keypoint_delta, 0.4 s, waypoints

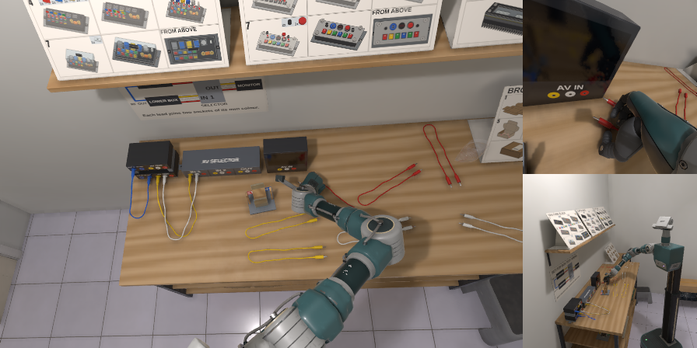R 44 1266 520, -18 97 15, 62 -1 79, 15, tips 17 25 107, 17 66 108, 6 43 74, -10 41 66, -21 39 59. Base. Camera 1276, -9 91 42, 100 10 0

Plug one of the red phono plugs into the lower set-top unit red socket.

R501511500502499504497499497t500504500i500500500m500500501r500499500l500501500 B500500500
